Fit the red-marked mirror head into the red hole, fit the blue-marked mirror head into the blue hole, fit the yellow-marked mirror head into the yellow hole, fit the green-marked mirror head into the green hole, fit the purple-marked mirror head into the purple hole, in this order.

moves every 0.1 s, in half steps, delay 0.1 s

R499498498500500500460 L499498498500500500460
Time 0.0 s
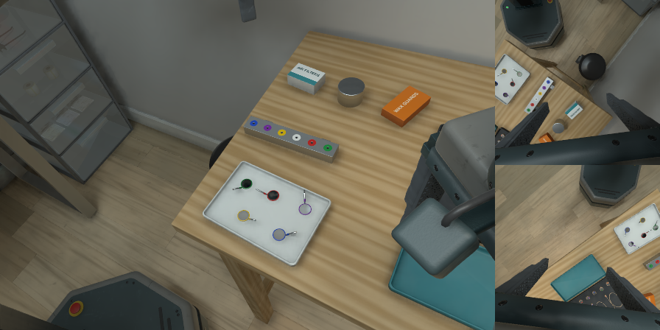C554 R538592274500600500474500597128e495552205 L488591405500600500474500597128e415556434

R497500499503502501460 L498500494500502500460
R494502502505506504460e499498498 L499502484500502500460e505494497
R488508508514518515460e497494488 L502512458500508500460e507484493
R479514516528532529460e495494477 L506526425500514500460e516466488
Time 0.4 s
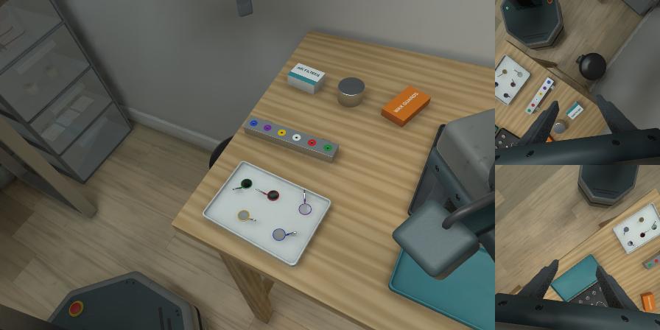C554 R538592274499600501476498597069e495552205 L488591404500600500475500597069e415556434

R472522523540548543460e495516470 L511544391500522500474e529462479
R468526528546558556500 L513562365500526500500e548482467
R466530532546562568500 L515574350500530500500
R463532535544562576500 L515582345500530500500
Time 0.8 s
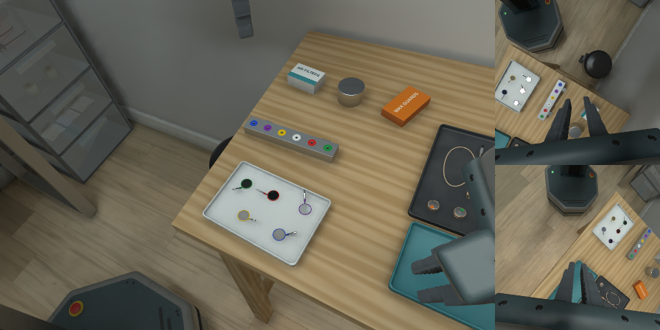C554 R534596278479595523503477597014e494554200 L490598388500600501486499599028e418551431

R462532537540560581500 L516586344497530499500
R462530537536556586500 L515586345497530499500
R462530537532550591500 L515588345497532499500
R462530537530544595500 L515586345499532498500
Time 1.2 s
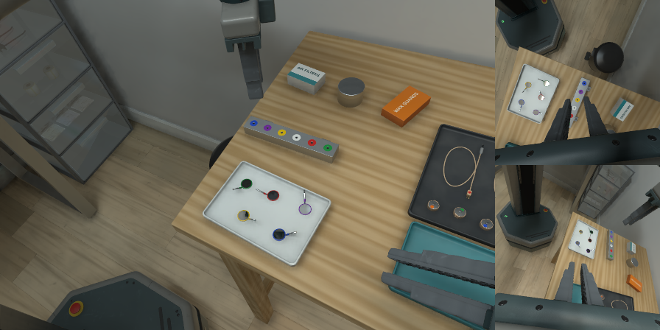C554 R528601284455572553546468583014e493567196 L493612364500600500502500600028e430556423

R463530535525536594500 L514586351499530498500
R467528533521530591500 L513586358499528498500
R472522527517520575500 L509578385500522500500
R479516519511514555500 L506566420499516498500
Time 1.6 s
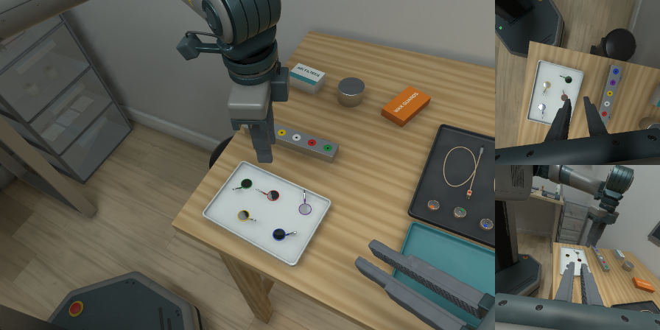C554 R523606289440536571573488568014e491584197 L495626341500600501519500598028e443564410

R486506511508506531500 L501548454
L499532479
R493498504502500506500
hold
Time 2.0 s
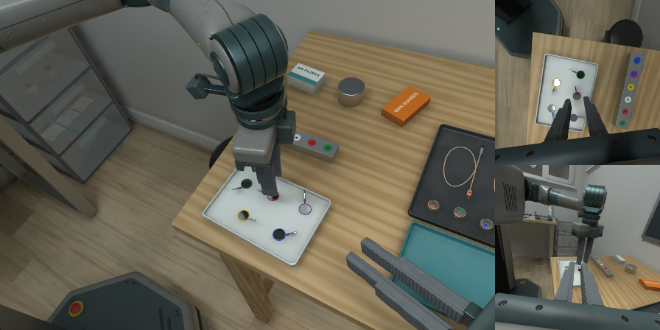C554 R522608291437521575577499564014e489592198 L496634333500600500524500597028e448569403

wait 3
L498498501
hold
R494496502 L497498502
hold
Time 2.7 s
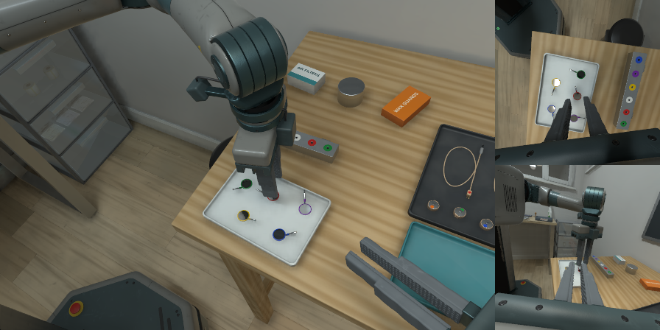C554 R521608291437521575577500564014e489592199 L496634333500600500524500597028e448570403

hold
hold
hold
L498502501
L500510500
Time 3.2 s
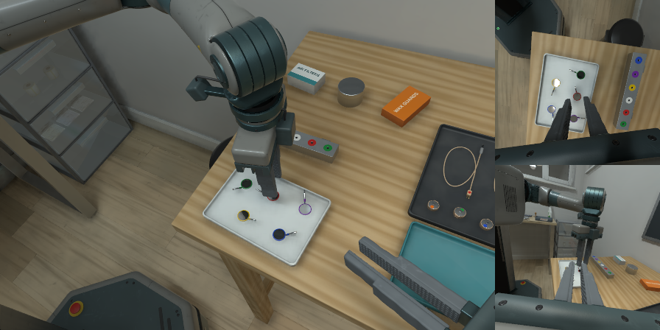C554 R521608291437521575577500564014e489592198 L496634333500600500524500597028e448570403

L500524500500498500500
L499536498
L499540498
L497540499e501516494
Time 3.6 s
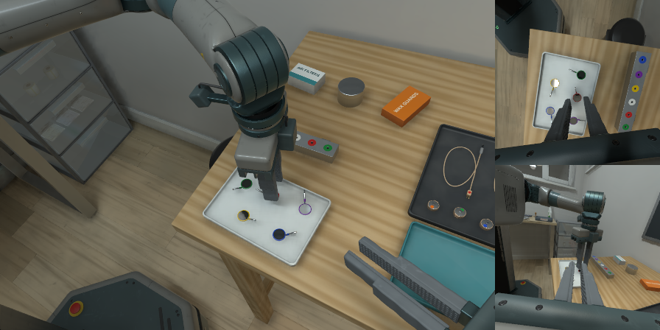C554 R521608291437521575577500564014e489592198 L496638333500600500523500597028e448572403

L498532501e501514494
L498522501
L498514501
L498508501
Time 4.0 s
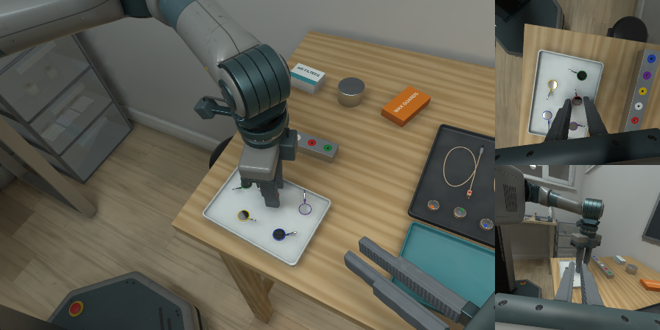C554 R521608291437521575577500564014e489592198 L496643333500600500523500597028e447574402

hold
hold
L498498501
hold
L498496501
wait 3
L497498499500500500497
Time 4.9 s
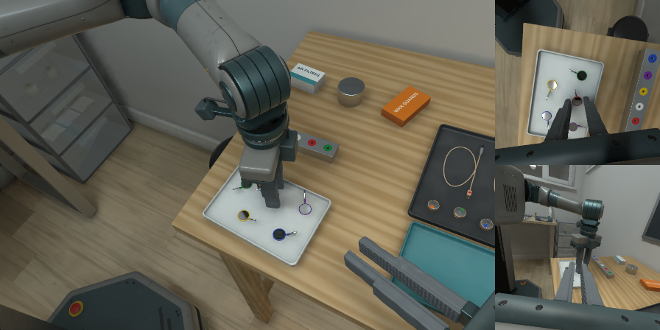C554 R521608291437521575576500564014e489592198 L496644333500600500523500597028e447574402

L497498499500500500496
hold
L498498501500500500497
hold
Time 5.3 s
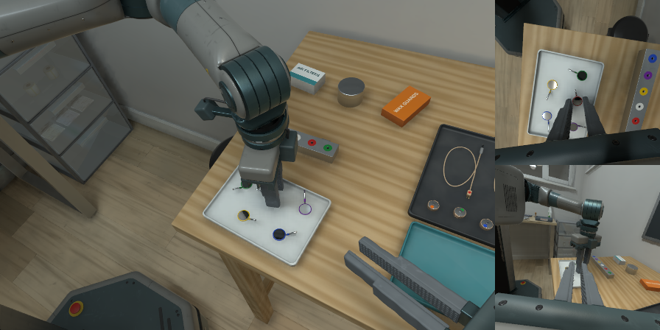C554 R521608291437521575577500564014e489592198 L496644332500600500523500597022e447574402

L498498501500500500497
hold
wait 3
L498494501
L498486501
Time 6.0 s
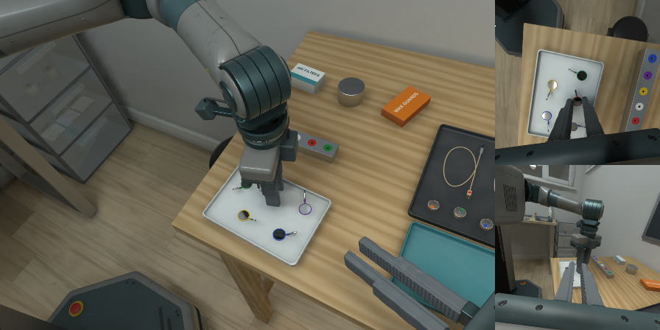C554 R521608291437521575577500564014e489592198 L496644333500600500523500597021e447574402

L497466499
L497444499500498500500
R497498502504500502500 L497424499497488499500
R497498502505500504500 L496410498496472498500
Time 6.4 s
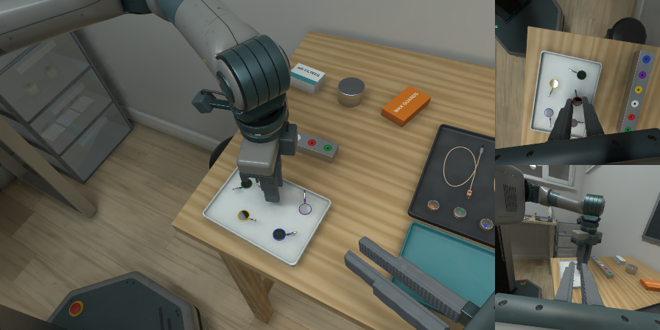C554 R521608291437521575577500564014e489592198 L496639332500600500523500597021e448572402

R497498502507500507500 L495406496490438495500
R498498501509500506500 L494402490484406494500
R497498499510500508500 L491408487480380494500
R494498502510500508500 L491416482473366496500
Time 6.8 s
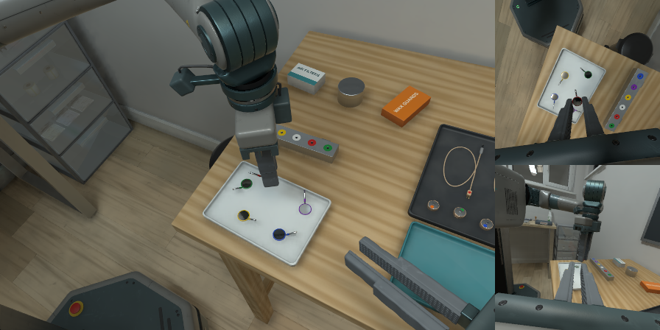C554 R521608291436516576577500564014e489594199 L496624332504600495489505599021e447566405

R489498509511500510500 L490438478471360500500
R481498519511500510500 L490458478466358503500
R462498544511500510500 L490478478464358507500
R442498568510500508500e487534506 L491490479459358510500e474522526
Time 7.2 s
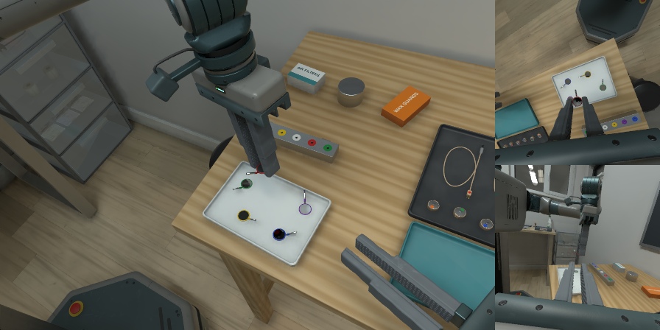C554 R520608293436508576576500564014e488597201 L495615328512598486425518563021e444563409

R422498590510500508500e485538507 L490496480456360514500
R415498600507502507500 L491496482453362516500
R411498602506502506500 L492498488451366520500
R413498598 L495498492452374521500
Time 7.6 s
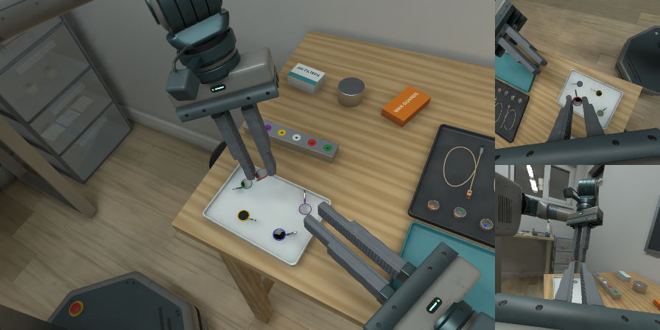C554 R509608306436502577577500564014e486602201 L494614325521595475402518489021e440567413

R426498585 L498498497460398519500
R439498568 L498498497471430514500
R458498546 L499498498482460509500
R474498526
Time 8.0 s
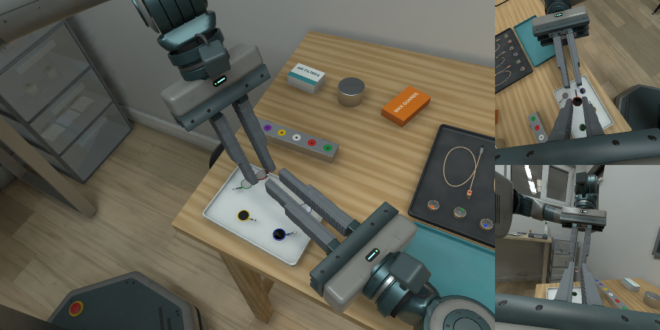C554 R498608319436500577577500564014e484607203 L493614325527591468421502439021e435572417

R485498514
hold
hold
hold
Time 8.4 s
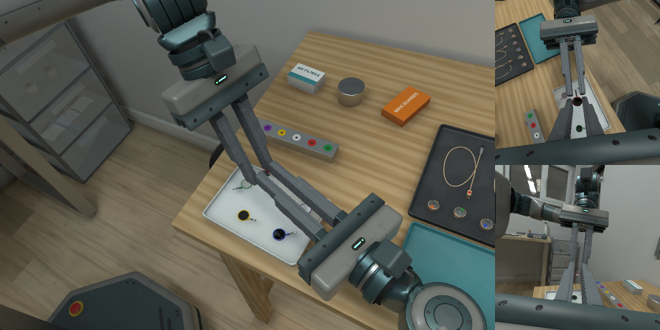C554 R495608322436500577577500564014e484608204 L493614324527591467424499435021e435573418

hold
hold
hold
R499498498
R501498497 L496498498
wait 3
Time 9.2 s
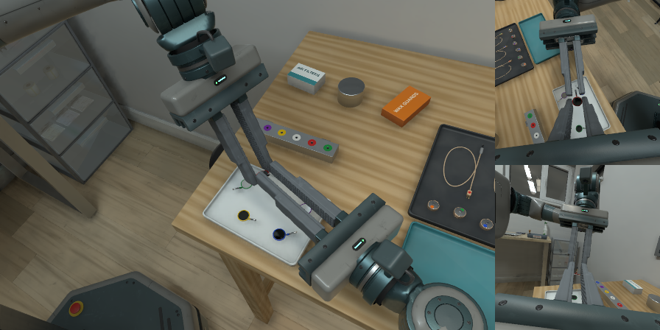C554 R496608322436500577577500564014e484609204 L493614324527591467424499435021e435573418

hold
R497498499500500500486
hold
hold
hold
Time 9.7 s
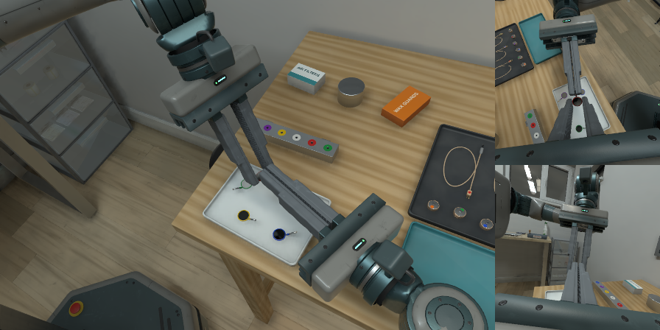C554 R496608322436500577577500564002e484608204 L493614324527591467424499435021e435573418

L499498498500500500510
hold
hold
hold
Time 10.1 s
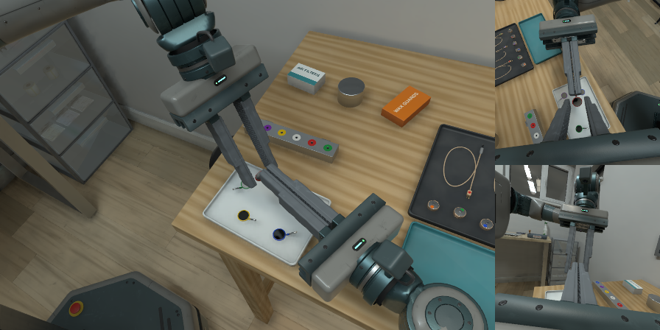C554 R496608322436500577577500564001e484608204 L493614324527591467424499435031e435573418

L498496501
L498494501
R497498499496500505500 L497484502
R497498499490500511500 L497470502
R497498499473500532500 L497454502
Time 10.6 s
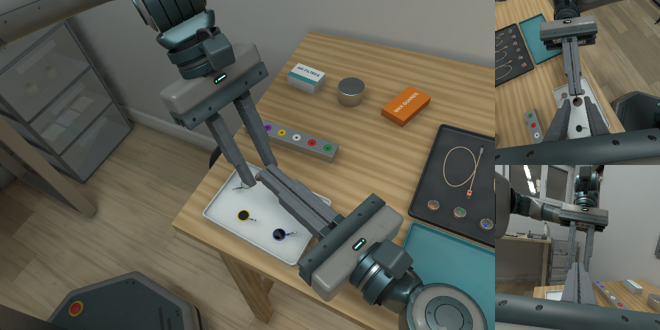C554 R496608322436500577577502564001e484609204 L493613324527591467424499435031e435573418

R497498499449500561500e515468497 L496444500
R497498499426500588500 L496440500
R499498498412500607500 L497440502
R499498498403500615500 L497450502
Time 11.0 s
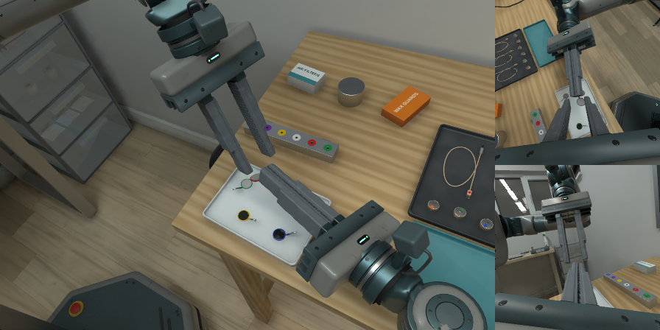C554 R495608322436500577569543558001e485605203 L493605325527591467424499435031e435569418

R500498500399500620500 L497464502
R498498501395500622500e524438501 L497478499
R500498500395500622500
R499498498395500622500
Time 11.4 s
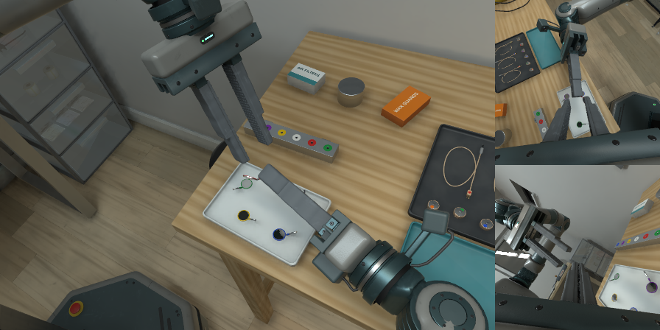C554 R495608322436500577521596518001e488597202 L493599325527591467424499435031e436565417

R499498498395500622500
R499498498395500622500e519440511
R497498499395500622500
R497498499399500620500
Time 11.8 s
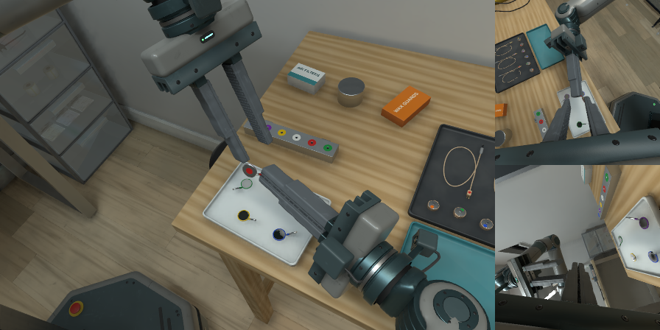C554 R496608322436500577457583464001e491587202 L493599325527591467424499435031e436565417

R497498499403500615500e517444522
R499498498416500599500 L497500499
R499498498438500573500 L499504498
R499498498462500544500 L502512496
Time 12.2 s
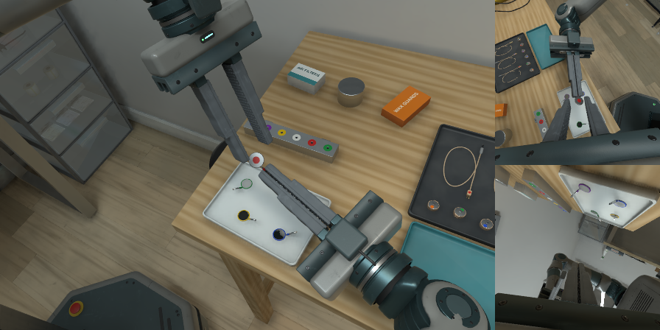C554 R496608322436500577424519437002e494578204 L493599325527591467424499435031e436565417

R497498499481500522500 L505522492
L507526488
L505522490
L503514493
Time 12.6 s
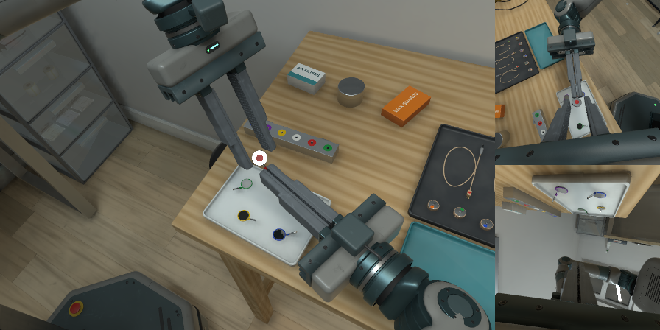C554 R496608322436500577423500436002e494575204 L494603324526591467424499435031e437566417

hold
hold
hold
hold
L497498499502500499469
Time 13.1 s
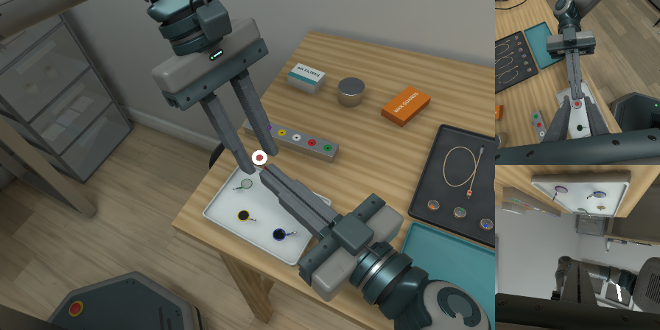C554 R496608322436500577423500436002e494575204 L494604323527591467424499435031e437568416

hold
hold
hold
R498498501500500500515
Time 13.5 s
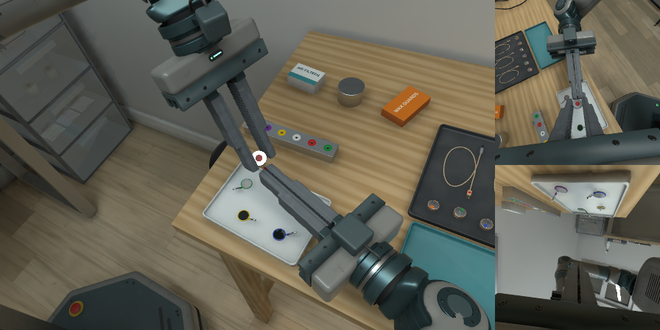C554 R495608321436500577423500436002e494575204 L494604323527591468424500435021e437567416

R498498501500500500512
hold
L499498498
R503498493 L501498502
R511498484 L503498508
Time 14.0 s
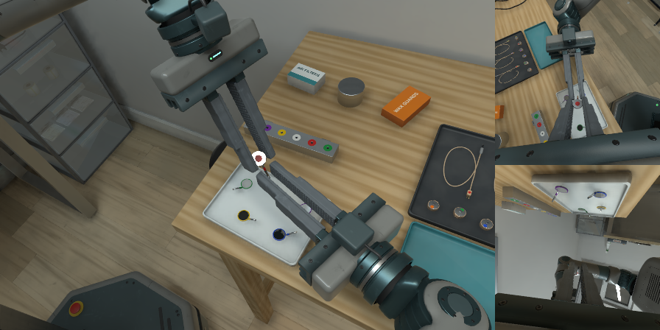C554 R496608322436500577423500436014e494575205 L494604323527591468424500435021e437567416

R529498464 L512498526
R552498436 L525500550
R571498414497500499500 L541504576503496505500
R584498398494500494500 L553512597509488513500
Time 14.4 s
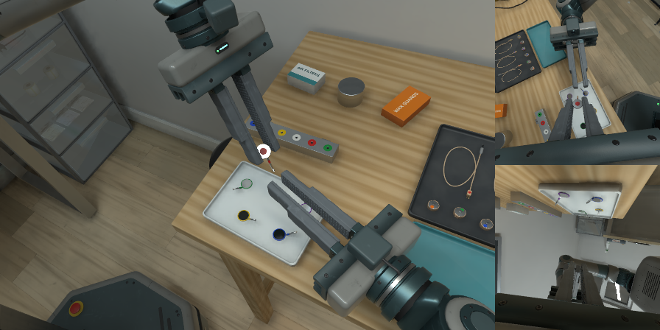C554 R501608316436500577423500436014e494575203 L497604328527591468424499435021e436567417

R587498392490500492500e503482493 L559528607515482524500
R589498391485500488500 L561546613523474533500
R578498403483500485500 L559564610530470535500
R559496426480500484500 L554574603533466536500
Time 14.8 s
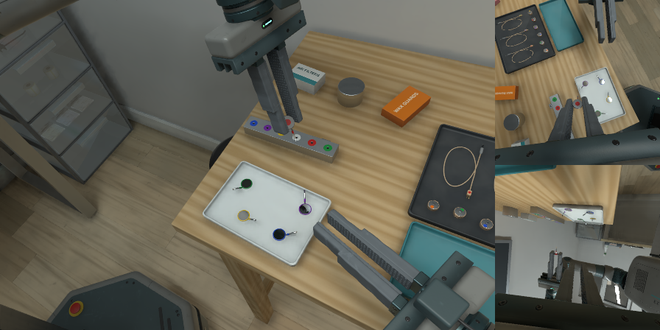C554 R515608299436507577423500436014e494573200 L506609344517596477431495428021e435566418

R536498453483498485500 L543582586535468532500
R517498475485498488500 L530584562533470529500
R503498491490500492500 L517578537527476520500
R498498497494500494500 L506570517518484512500
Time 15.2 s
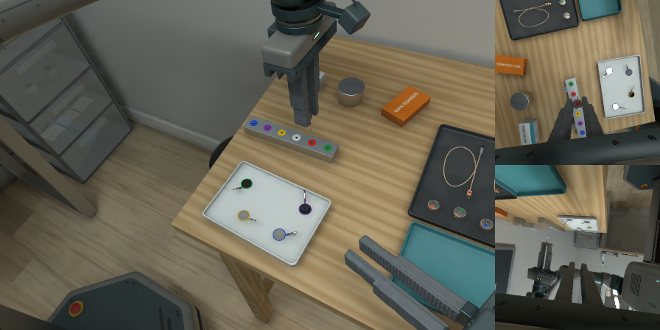C554 R521608291437518575423500436014e494568199 L513622357501600495445497416021e443566410

L500554507
L498536504
L497520502
hold
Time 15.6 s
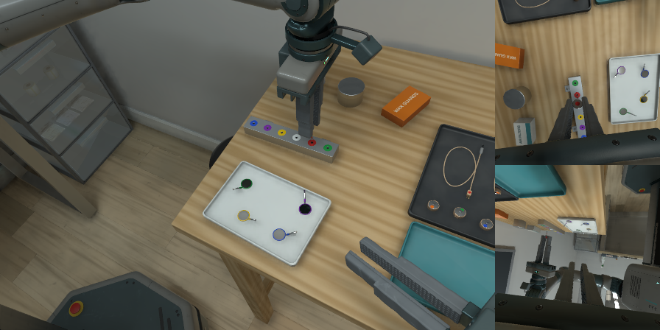C554 R521608291437521575423500436014e494566199 L514630358498600501450500414021e445569406

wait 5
R497498502
hold
hold
hold
L498498501
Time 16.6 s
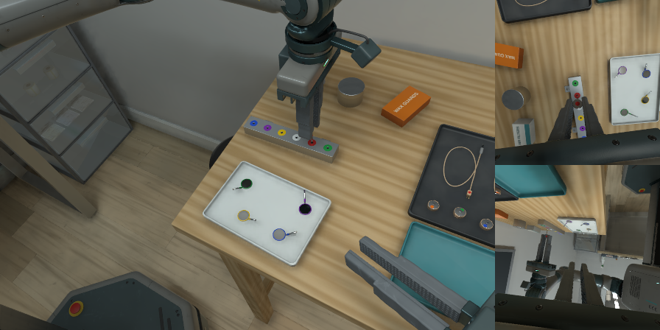C554 R521608291437521575423500436014e494566199 L514631359498600501450500414021e445570406

hold
L497500502
L497506502
L497512502
L498514501
L498512501
hold
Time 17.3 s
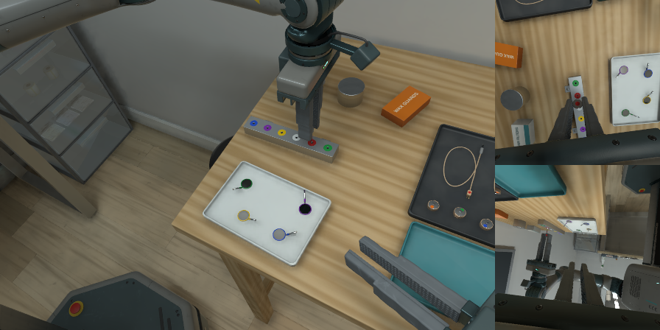C554 R521608291437521575423500436014e494566199 L514633359498600501450500414021e445571406

L497504499
hold
hold
hold
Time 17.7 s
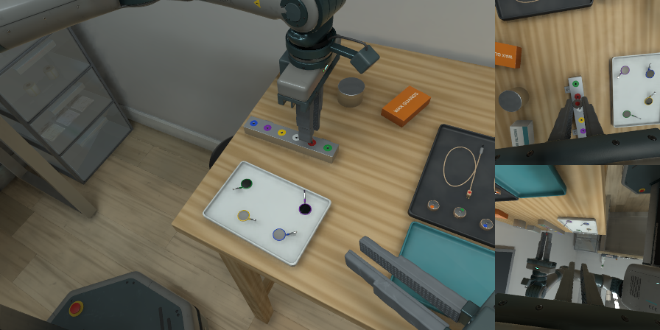C554 R521608291437521575423500436014e494566199 L514634359498600501450500414021e445571406

L497502499
L497508499
L498514501
L498514501
L498510501
